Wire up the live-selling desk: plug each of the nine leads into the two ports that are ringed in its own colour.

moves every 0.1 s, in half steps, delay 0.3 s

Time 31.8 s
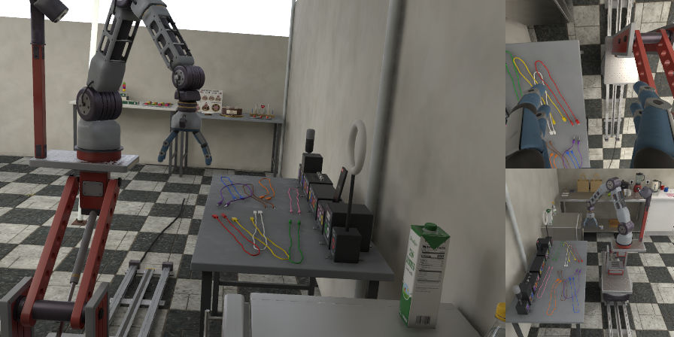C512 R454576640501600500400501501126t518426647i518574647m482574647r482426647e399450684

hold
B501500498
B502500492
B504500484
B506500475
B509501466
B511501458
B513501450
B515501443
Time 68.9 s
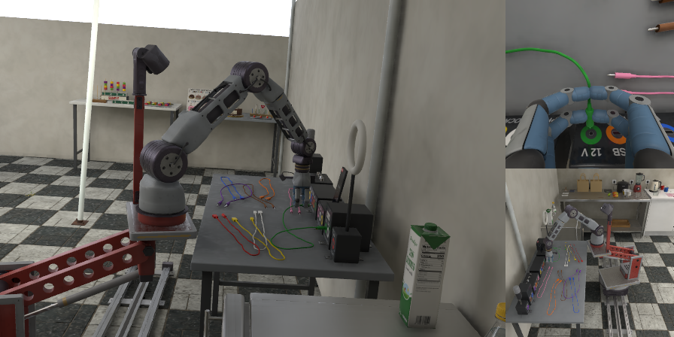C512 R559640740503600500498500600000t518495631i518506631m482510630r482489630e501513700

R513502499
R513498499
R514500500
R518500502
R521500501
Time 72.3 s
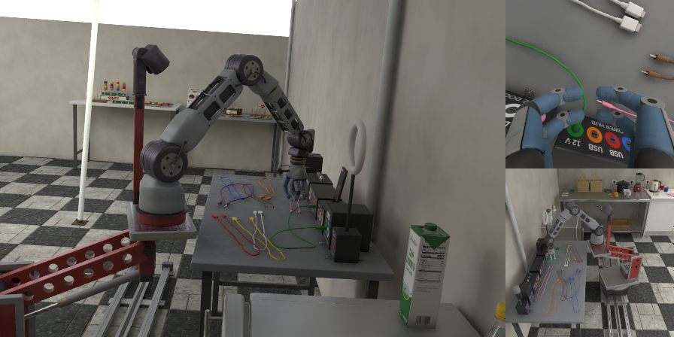C512 R548632738501600501447500585017t518484631i518516630m482516630r482484630e491503697

R412518488499428502500
R418522490499430502500
R430528490499434502500
R443528492500442500500
R461530494502454501500
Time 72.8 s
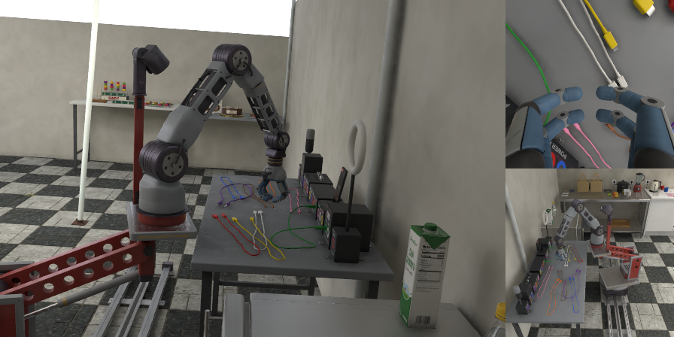C512 R525635735500600500407500538017t518484631i518516630m482516630r482484630e481497697

R473524497499466502500
R487516499499482502500
hold
hold
hold
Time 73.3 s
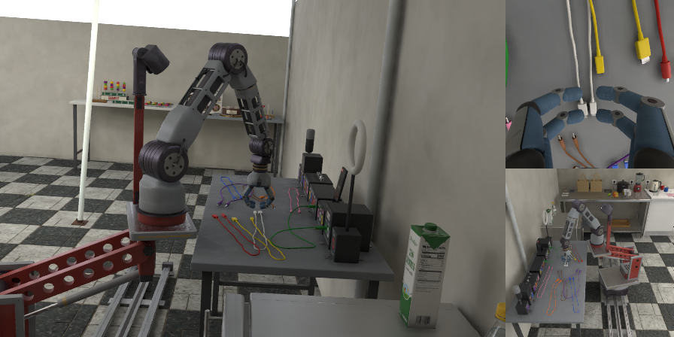C512 R514642733500600500400500497017t518484631i518516630m482516630r482484630e479498700

R501514498498500492500
R500526496496500483500t500502499i500496499m500496499r500504499
R499534497496498481500t500501500i500499500m500499500r500501500
R500530500496498481500
R499526502499500487500
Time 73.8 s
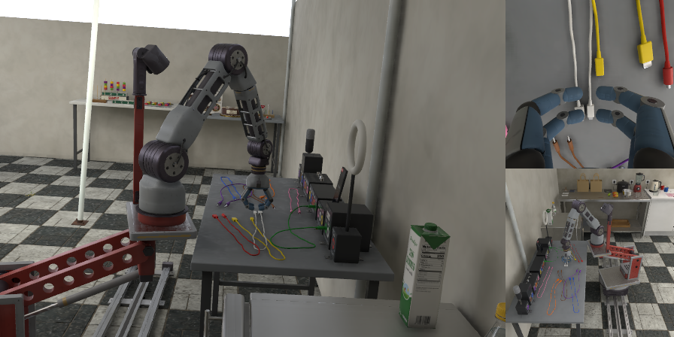C512 R514644733505600499400505496016t518484630i518516630m482516630r482484630e480499702

R500518500
R501510498
R500504500
hold
Rr500499500
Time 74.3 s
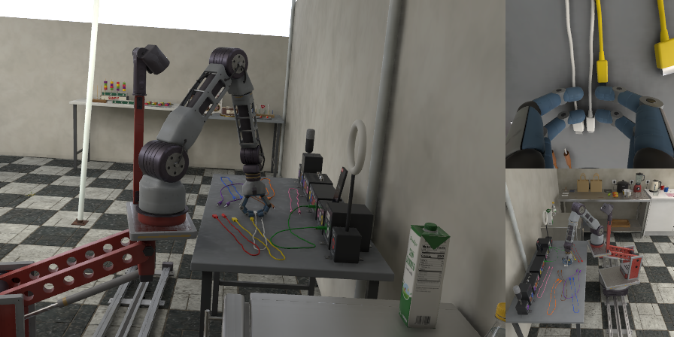C512 R514650733514599497401514495014t518485630i518515630m482515630r482485630e480502706

Rr500499501
Rr500498501
Rr500499501
R500500500t500504500i500497500m500497500r500503501
Rt500505500i500495500m500495500r500504500
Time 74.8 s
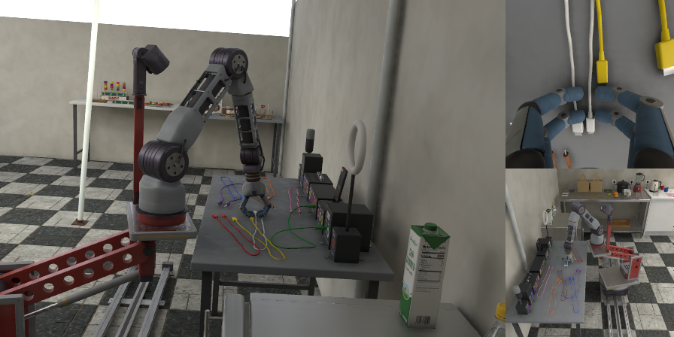C512 R514650733514599498401514495014t518485631i518515630m482515630r482485630e480502706

Rr500505500
Rt500504500i500495500m500495500r500505500
Rt500503500i500495500m500495500r500505500
Rt500503500i500495500m500495500r500505500
Rt500504500i500495500m500495500r500505500
Rt500504500m500500499r500500499
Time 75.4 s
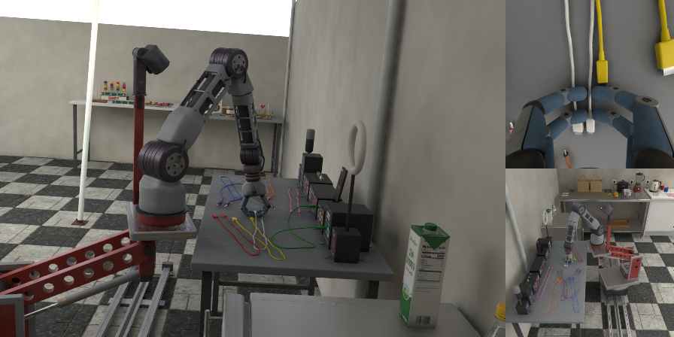C512 R514650733514599498401514495003t518490631i518510630m482510630r482490630e480502706

Rt500502498i500495497m500494496r500506496
Rt500504496i500492494m500490494r500510494
Ri500492495m500490495r500510495
Rt500505497i500492496
Ri500492496m500489494r500511494
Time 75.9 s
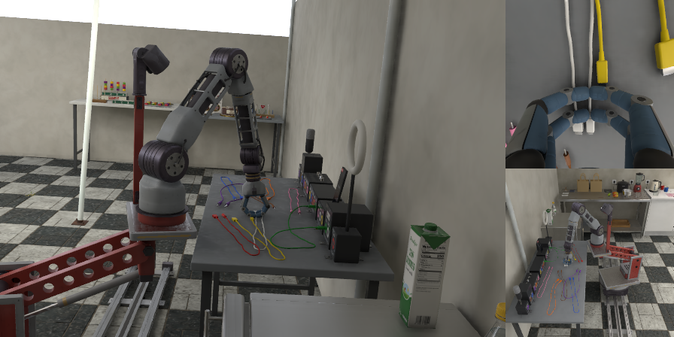C512 R514650733514599498401514495000t518493631i518506631m482508631r482491631e480502706

R500498500t500505497i500491495m500488493r500512493
R500486500t500504498i500494497m500491495r500509495
R500470500t500507496i500490494m500487492r500513492
R500456500i500489493m500486491r500514491
R500454500t500508495i500488492m500485491r500515491
